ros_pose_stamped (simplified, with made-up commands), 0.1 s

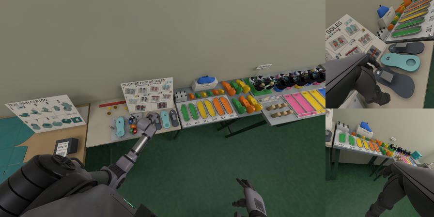R 296 -374 251, 0 0 -100, 100 0 0, 96, tips 15 -12 123, 26 105 124, 5 106 125, -16 106 122, -40 102 103. L 439 256 71, 1 0 -100, -99 -14 -1, 44, tips 15 -6 124, 24 -87 125, 5 -44 74, -11 -40 66, -27 -38 59. Base. Head 32 64. Camera 212 32 949, 37 23 -90, 53 -85 0
right_pose: {position: {x: 0.2956, y: -0.3739, z: 0.2512}, orientation: {x: -0.707, y: -0.707, z: 0.000, w: 0.001}}
right_gripper: {position: 0.0960}
right_thumb: {thumb_x: 0.0150, thumb_y: -0.0121, thumb_z: 0.1231}
right_index: {index_x: 0.0259, index_y: 0.1054, index_z: 0.1244}
right_middle: {middle_x: 0.0050, middle_y: 0.1063, middle_z: 0.1253}
right_ring: {ring_x: -0.0161, ring_y: 0.1062, ring_z: 0.1217}
right_little: {little_x: -0.0397, little_y: 0.1020, little_z: 0.1032}
left_pose: {position: {x: 0.4389, y: 0.2560, z: 0.0706}, orientation: {x: -0.755, y: 0.655, z: -0.002, w: 0.002}}
left_gripper: {position: 0.0440}
left_thumb: {thumb_x: 0.0148, thumb_y: -0.0061, thumb_z: 0.1242}
left_index: {index_x: 0.0241, index_y: -0.0866, index_z: 0.1255}
left_middle: {middle_x: 0.0050, middle_y: -0.0436, middle_z: 0.0740}
left_ring: {ring_x: -0.0113, ring_y: -0.0398, ring_z: 0.0657}
left_little: {little_x: -0.0270, little_y: -0.0375, little_z: 0.0593}
base: {forward: 0.0000, left: 0.0000, turn_left: 0.000}
head: {pan: 0.557, tilt: 1.116}

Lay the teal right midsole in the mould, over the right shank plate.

right_pose: {position: {x: 0.2961, y: -0.3728, z: 0.2510}, orientation: {x: -0.707, y: -0.707, z: 0.000, w: 0.000}}
right_thumb: {thumb_x: 0.0150, thumb_y: -0.0120, thumb_z: 0.1231}
left_pose: {position: {x: 0.4396, y: 0.2577, z: 0.0712}, orientation: {x: -0.755, y: 0.655, z: -0.003, w: 0.002}}
left_gripper: {position: 0.0444}
left_thumb: {thumb_x: 0.0143, thumb_y: -0.0060, thumb_z: 0.1243}
left_index: {index_x: 0.0239, index_y: -0.0871, index_z: 0.1255}
left_middle: {middle_x: 0.0050, middle_y: -0.0436, middle_z: 0.0741}
left_ring: {ring_x: -0.0116, ring_y: -0.0405, ring_z: 0.0651}
left_little: {little_x: -0.0274, little_y: -0.0376, little_z: 0.0590}
base: {forward: -0.0001, left: 0.0447, turn_left: -0.071}
